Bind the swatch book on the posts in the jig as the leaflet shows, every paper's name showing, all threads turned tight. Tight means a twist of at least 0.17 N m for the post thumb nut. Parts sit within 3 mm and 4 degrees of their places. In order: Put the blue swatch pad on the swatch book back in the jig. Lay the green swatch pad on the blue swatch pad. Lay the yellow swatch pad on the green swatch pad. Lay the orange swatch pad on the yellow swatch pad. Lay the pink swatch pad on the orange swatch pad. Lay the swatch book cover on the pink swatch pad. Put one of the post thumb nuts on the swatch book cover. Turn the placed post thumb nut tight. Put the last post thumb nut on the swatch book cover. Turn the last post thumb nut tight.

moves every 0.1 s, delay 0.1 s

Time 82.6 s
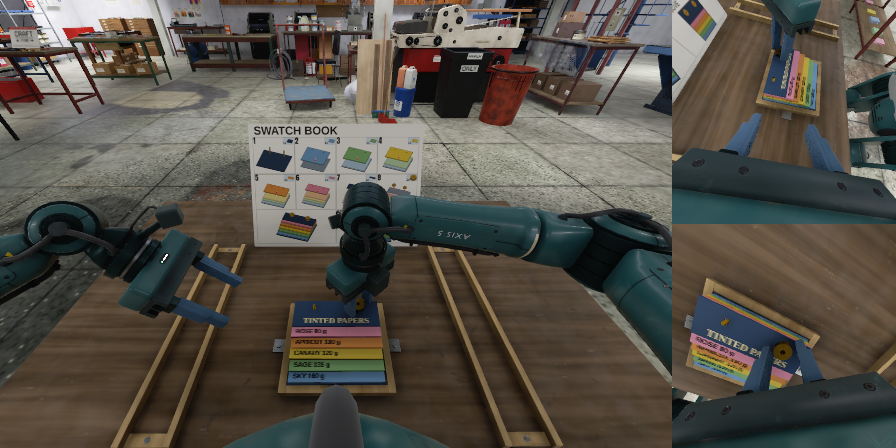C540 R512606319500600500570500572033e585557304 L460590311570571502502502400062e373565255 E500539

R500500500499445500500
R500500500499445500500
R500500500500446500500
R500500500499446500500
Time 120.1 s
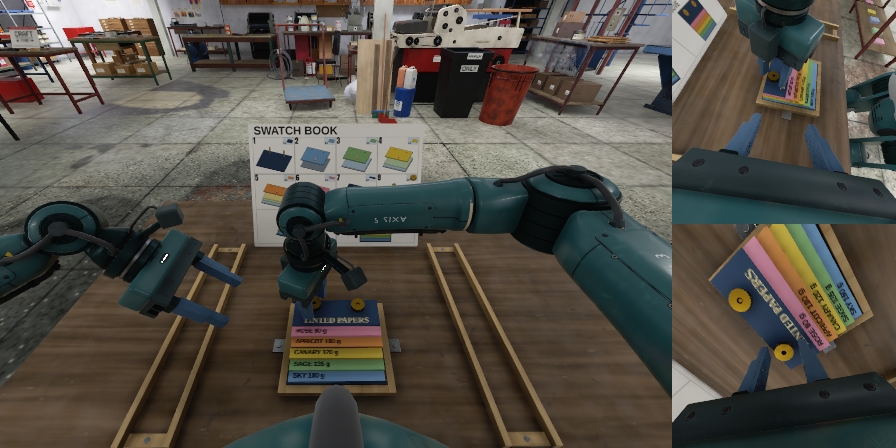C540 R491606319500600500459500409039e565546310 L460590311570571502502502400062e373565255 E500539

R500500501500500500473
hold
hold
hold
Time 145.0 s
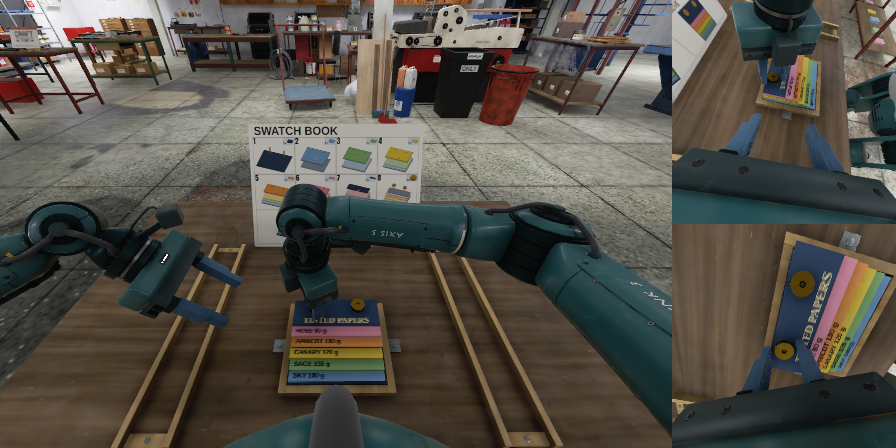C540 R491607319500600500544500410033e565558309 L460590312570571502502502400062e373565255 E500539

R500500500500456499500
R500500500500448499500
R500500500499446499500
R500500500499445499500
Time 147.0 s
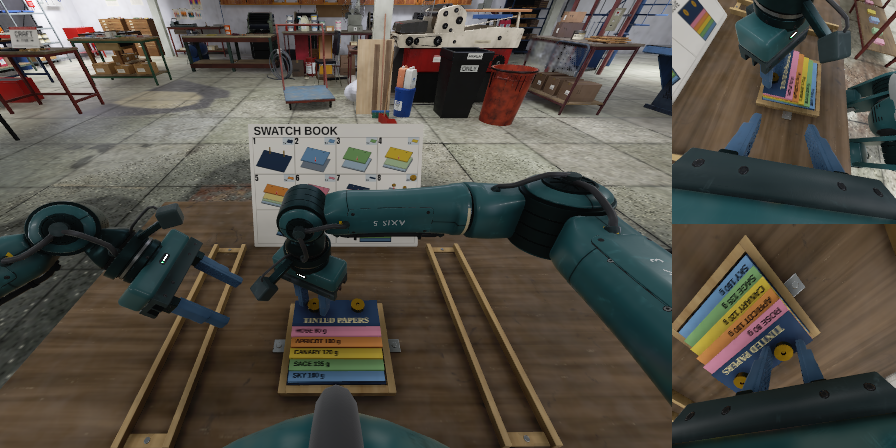C540 R491607319500600500407500537033e565547310 L460590312570571502502501400062e373565255 E500539

R500500500499445500500
R500500500500445500500
R501500500500449499500
R500500500500469499500
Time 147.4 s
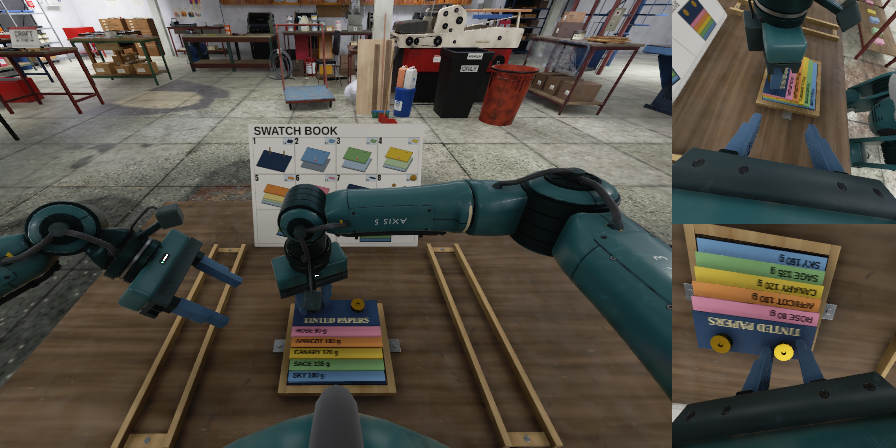C540 R492607319500600500410500456033e565546310 L460590312570571502502501400062e373565255 E500539

R500500500500489500500
hold
R500500501500500500479
hold
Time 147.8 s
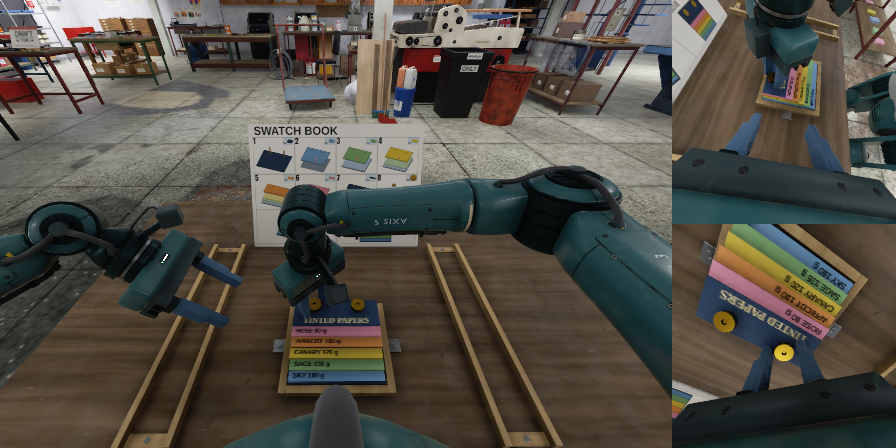C540 R492607319500600500426500433033e565546310 L460590311570571502502502400062e373565255 E500539

hold
R500500500500501500500
R500500500500505500500
R500500500500523500500
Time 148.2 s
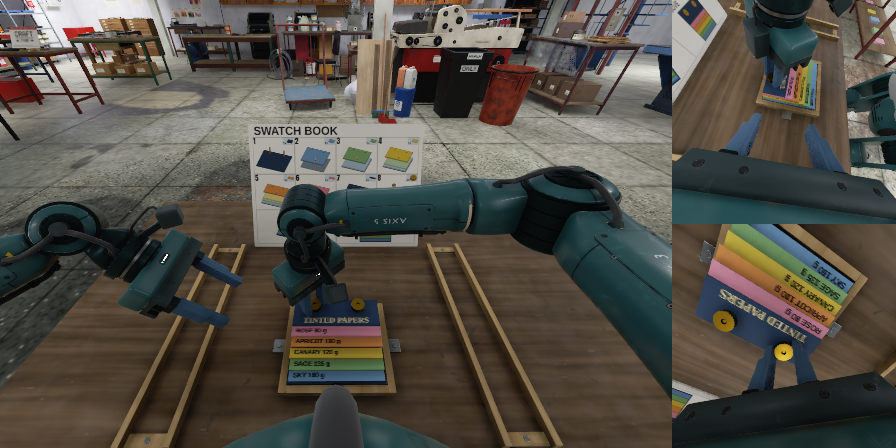C540 R491607319500600500426500433024e565546310 L460590312570571502502502400062e373565255 E500539

R500500500500543501500
R500500500501553501500
R500500500501555501500
R500500500501555501500
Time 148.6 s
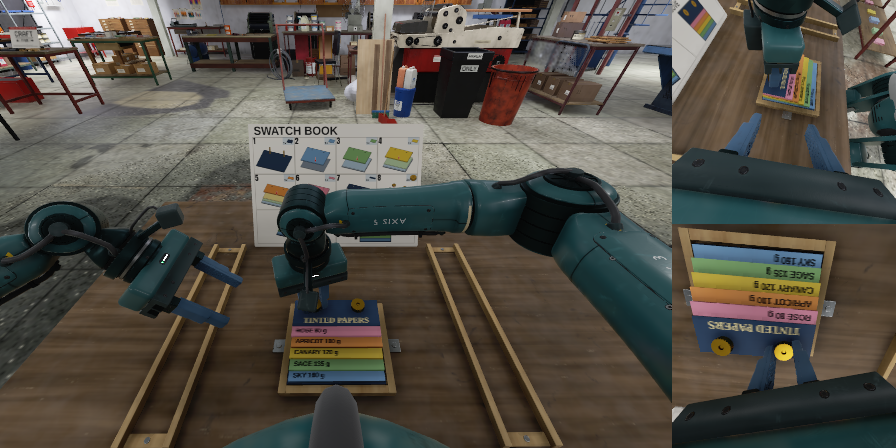C540 R492607319500600500402500482024e565546310 L460590311570571502502501400062e373565255 E500539

R500500500501554501500
R499500500501554501500
R499500500501555501500
R499500500501555501500
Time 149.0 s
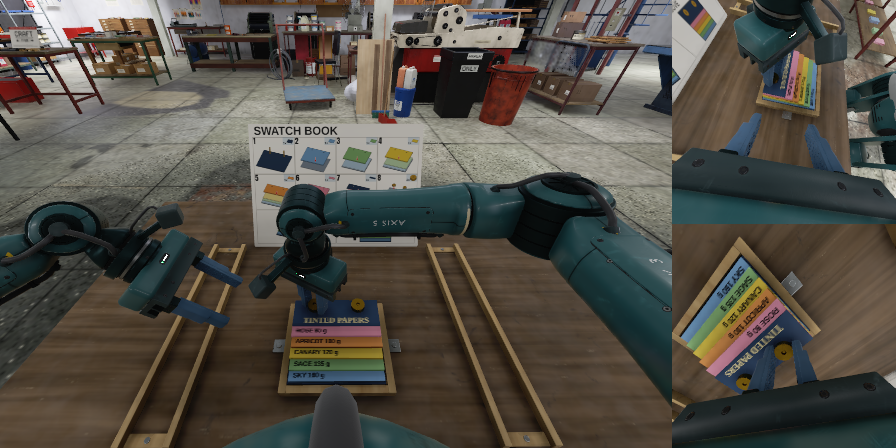C540 R492607319501600500420501560024e565548310 L460590311570571502502502400062e373565255 E500539

R499500500501554502500
R499500500502555502500
R499500500502555501500
R499500500502554501500
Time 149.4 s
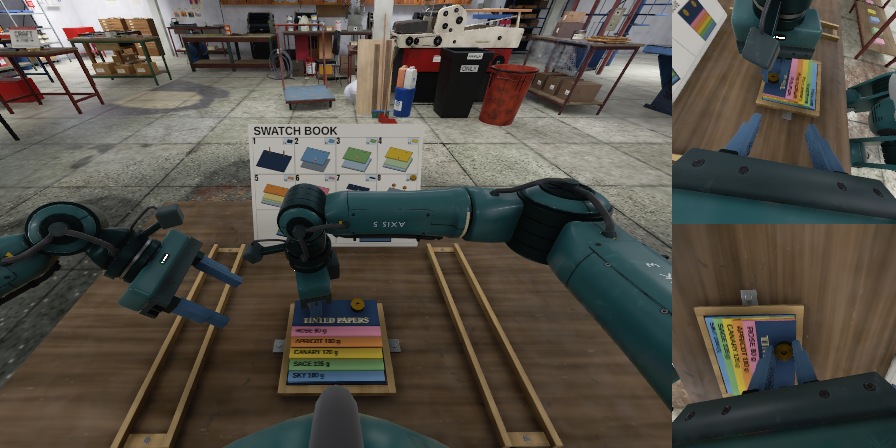C540 R492607319500600499491501600024e565550310 L460590311570571502502501400062e373565255 E500539

R499500500502554501500
R499500500501555500500
R499499500501555500500
R499499500502555500500
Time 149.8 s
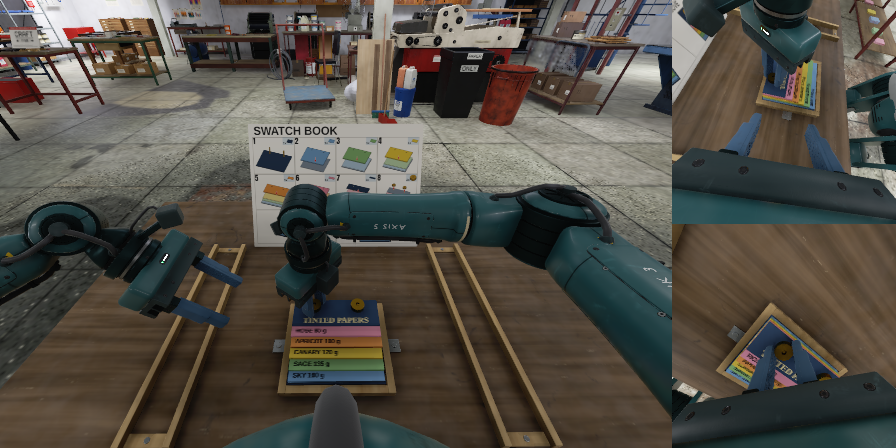C540 R492607319500600499567501574024e565552310 L460590311570571502502502400062e373565255 E500539

R499499500502555500500
R499499500501555500500
R499499500501555500500
R499499500501555501500
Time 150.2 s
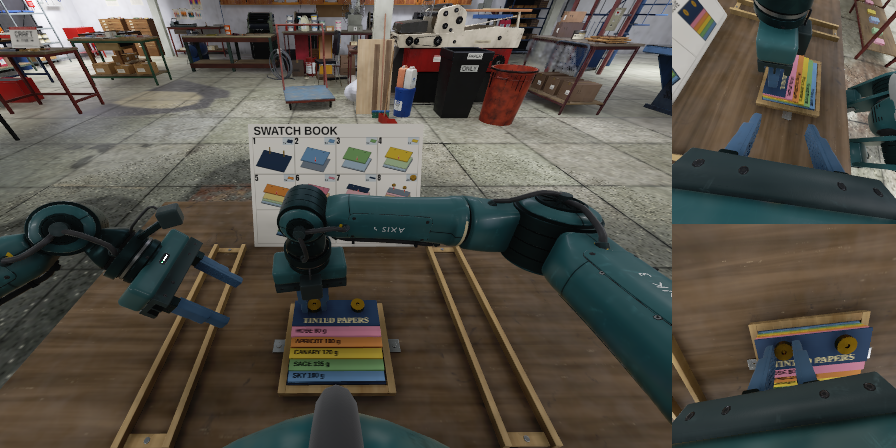C540 R492607319500600499600500500024e565554309 L460590311570571502502501400062e373565255 E500539

R499499500501555501500
R499499500501555501500
R499499500501552501500
R499499500501534501500
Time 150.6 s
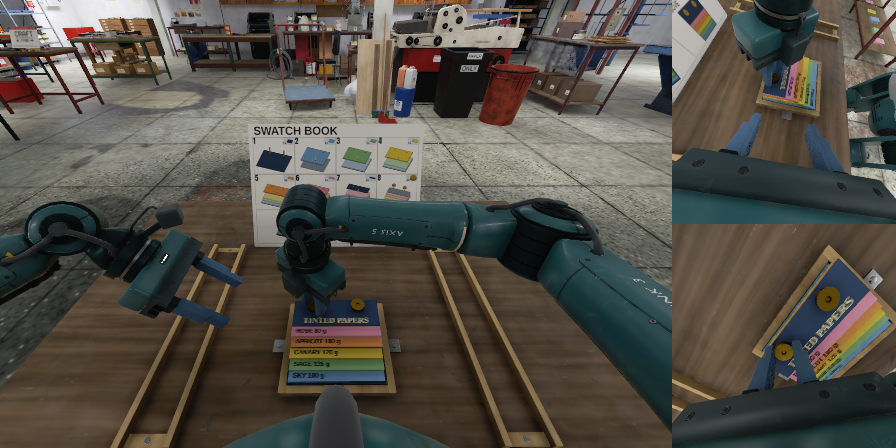C540 R492607319500600499568499427024e565557309 L460590311570571502502501400062e373565255 E500539

R499500500501514501500
R499500500500506500500
R500499500500505500500
R500499500500505500500
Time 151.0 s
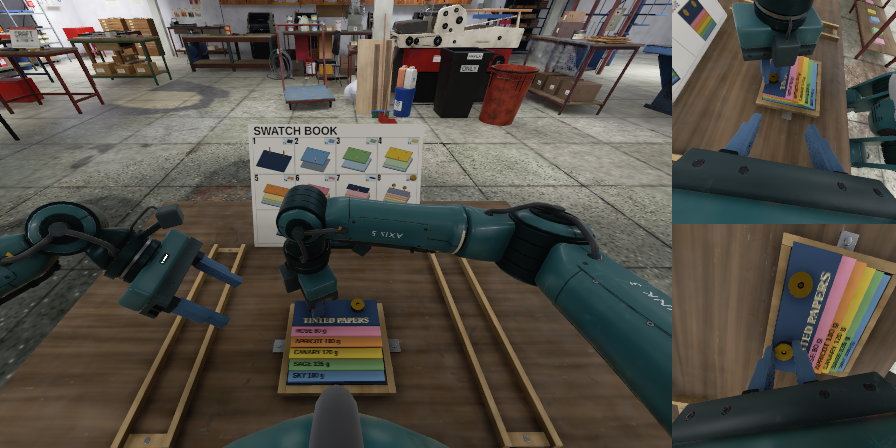C540 R491607319500600500541500409024e565558308 L460590311570571502502502400062e373565255 E500539

R500499500500504501500
hold
hold
R499499500501501500500
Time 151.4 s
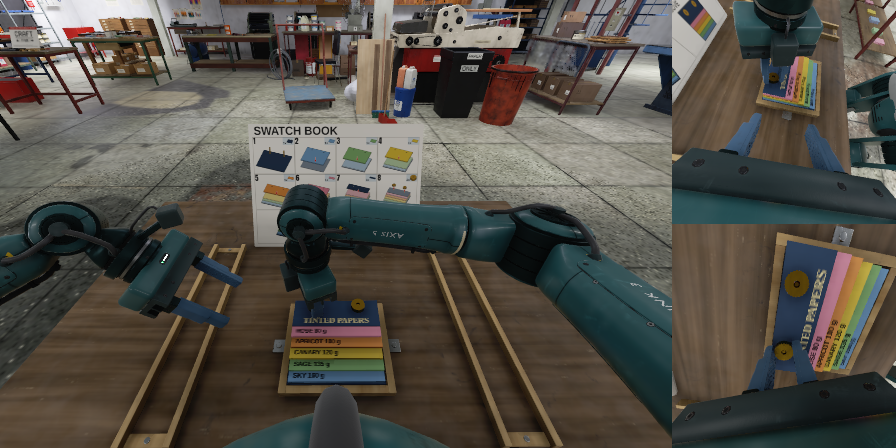C540 R492607319500600499537500407024e565558308 L460590311570571502502501400062e373565255 E500539

hold
R499499500500505500500
R499499500500514500500
R500499500501518500500
R500499500501516501500
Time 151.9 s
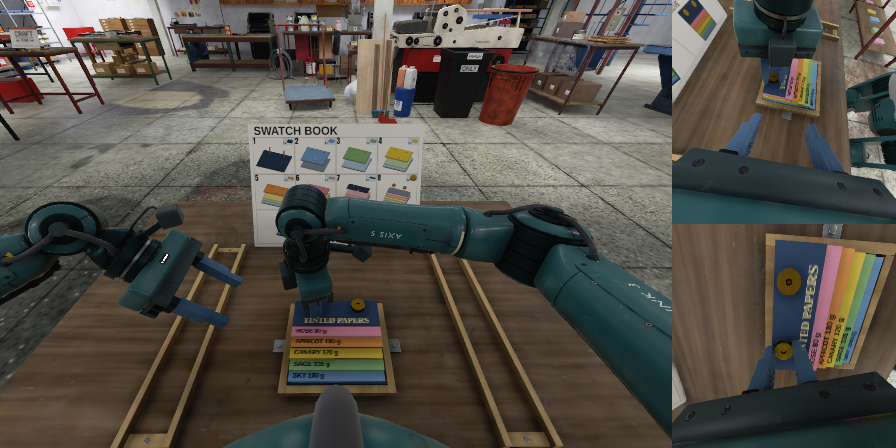C540 R491607319500600500524499403024e565559308 L460590311570571502502501400062e373565255 E500539

R500499500500510501500
R500499500500505500500
hold
hold
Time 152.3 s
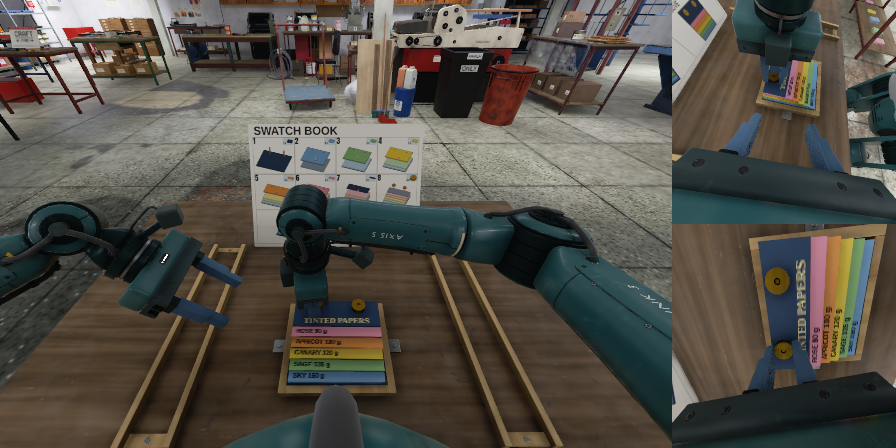C540 R491607319500600500512500401023e565559308 L460590311570571502502501400062e373565255 E500539

hold
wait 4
R500498500500500500510
hold
R500500500
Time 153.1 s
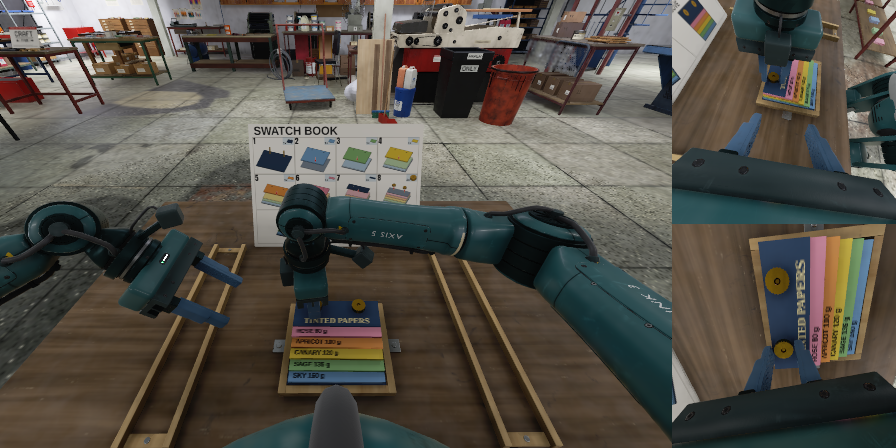C540 R491607319500600500512500401033e565559308 L460590311570571502502502400062e373565255 E500539

hold
R500501500500489500500
R500500500500470500500
R500500500500456499500
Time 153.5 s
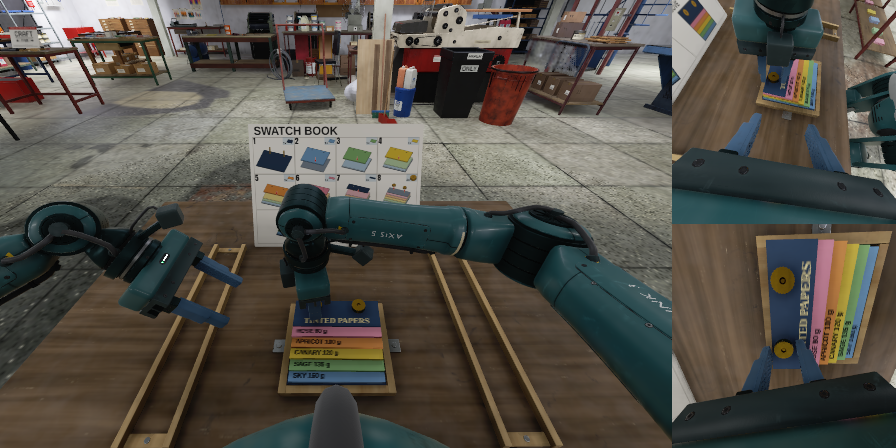C540 R491607319500600500525500403033e565559308 L460590311570571502502501400062e373565255 E500539

R500500500500452499500
R500500500499452500500
R501500500499452500500
R501500500500463500500
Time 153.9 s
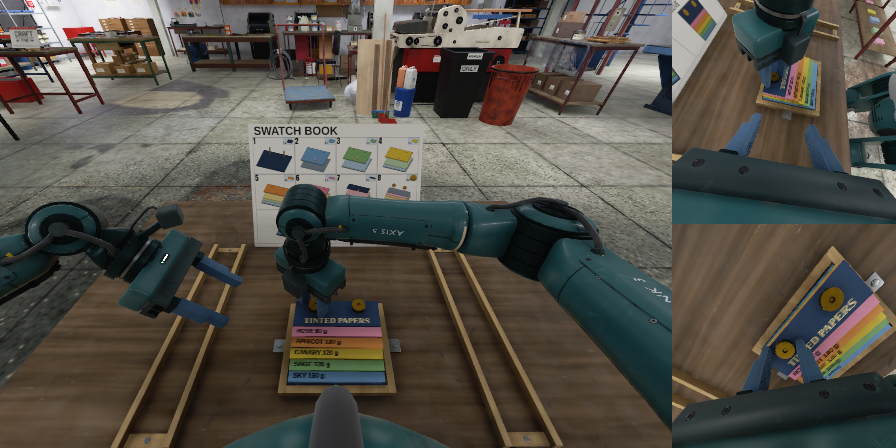C540 R491607319500600500583500444033e565556309 L460590311570571502502501400062e373565255 E500539

R500500500500482500500
hold
hold
R500500500500500500479
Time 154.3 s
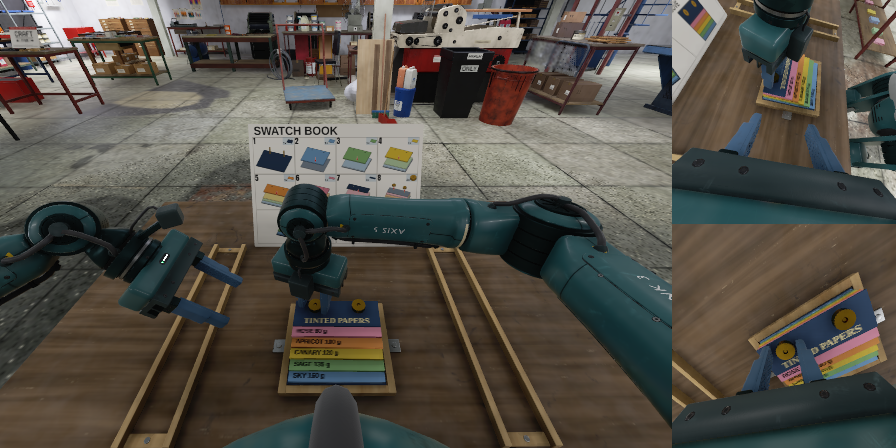C540 R492607319500600500594500466033e566555309 L460590312570571502502501400062e373565255 E500539

hold
hold
hold
hold
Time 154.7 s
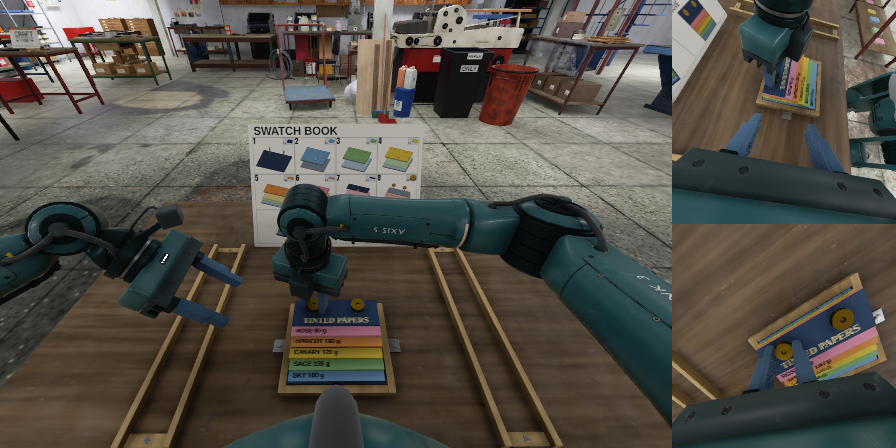C540 R492607319500600500594500466023e565555309 L460590312570571502502502400062e373565255 E500539

hold
R499500500500507500500
R499500500500520500500
R499500500500524500500
R499500500500519500500
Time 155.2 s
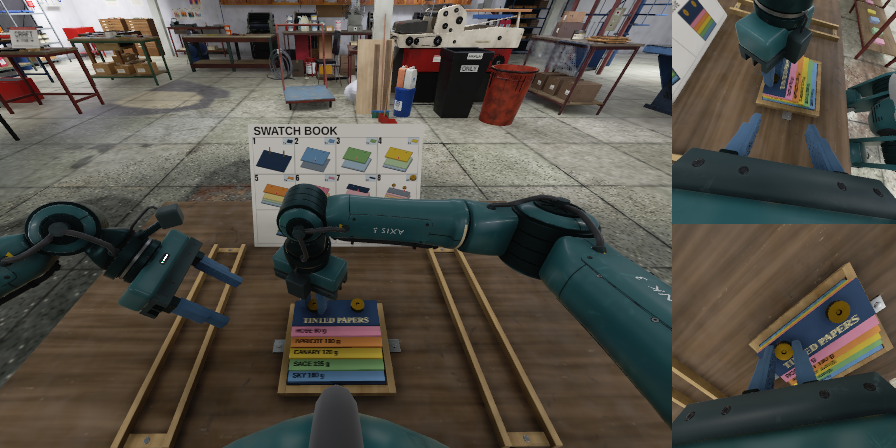C540 R492607319500600500587500450023e565555309 L460590311570571502502502400062e373565255 E500539

R499500500500512500500
hold
hold
R499500500500502500516
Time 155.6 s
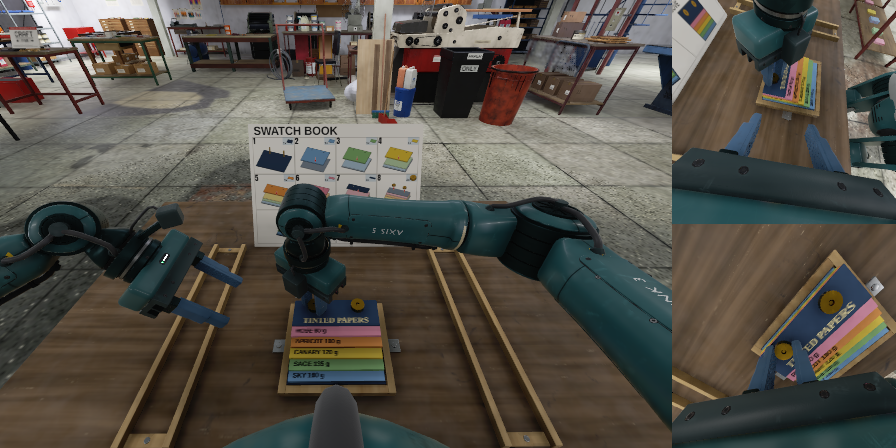C540 R492607319500600500580500439023e565556309 L460590311570571502502502400062e373565255 E500539

hold
R500500500
hold
R501499500
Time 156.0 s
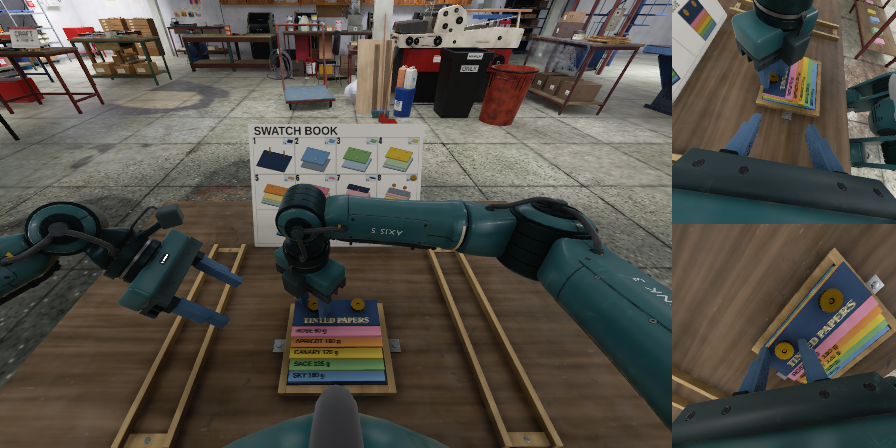C540 R491607319500600500579499438039e565556309 L460590311570571502502502400062e373565255 E500539

R501494500
R502489500501500501500
R511484499502500503500
R522481497503500506500
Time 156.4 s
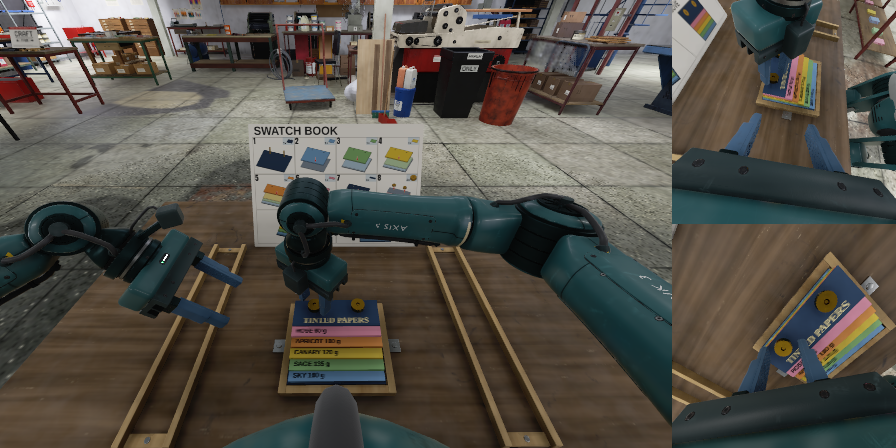C540 R492604319499600501579501438039e566555309 L460590311570571502502501400062e373565255 E500539

R534484496505500511500
R542490495506499514500
R546493494507499515500
R547493494507500515500
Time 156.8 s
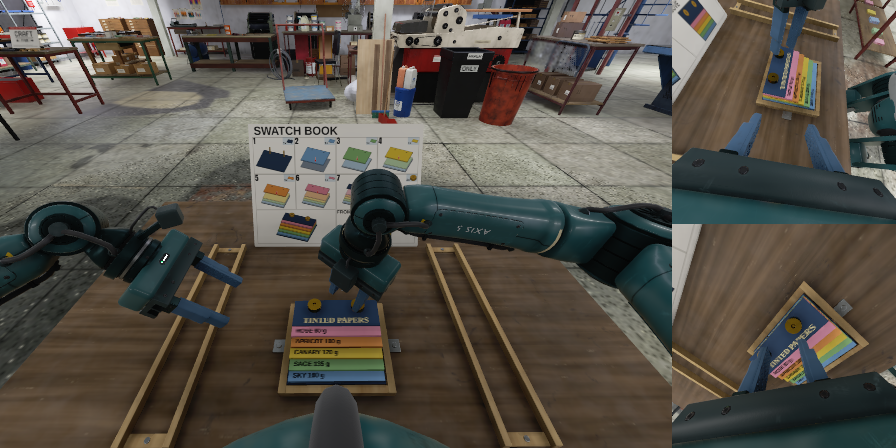C540 R508598317482598509577520440039e587555304 L460590312570571502502502400062e373565255 E500539

R547493493507500515500
R547492494507500514500
R545492494506500514500
R542493495506500513500
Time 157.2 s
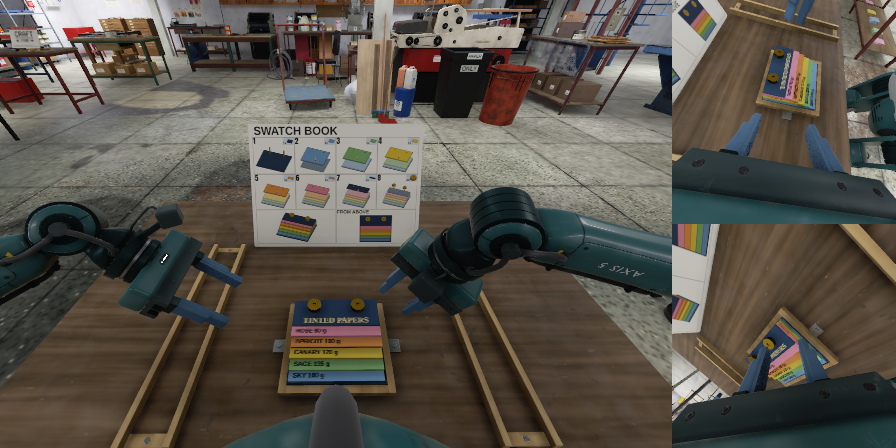C540 R529594314461590521570544443039e617556281 L460590311570571502502502400062e373565255 E500539

R536495496505500511500
R528495497504500509500
R519497498503500506500
R511498499502500503500
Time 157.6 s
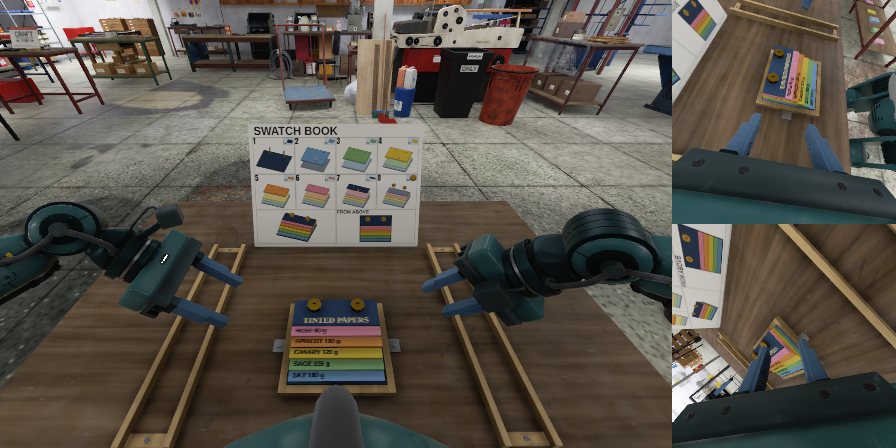C540 R543591312447580528562559447039e632550255 L460590312570571502502501400062e373565255 E500539

hold
R502500500
hold
hold
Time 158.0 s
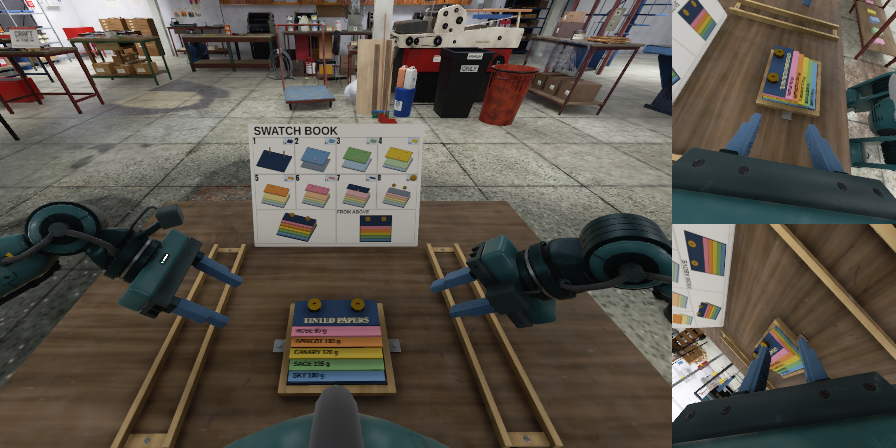C540 R545591312446579529561560448039e634548250 L460590311570571502502501400062e373565255 E500539

hold
hold
hold
R500501500
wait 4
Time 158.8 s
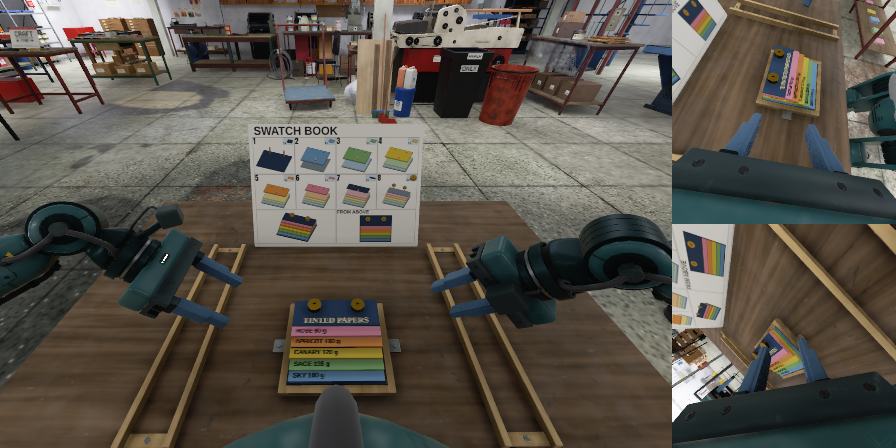C540 R545591312446579529561560448039e634548250 L460590311570571502502502400062e373565255 E500539

hold
hold
hold
hold
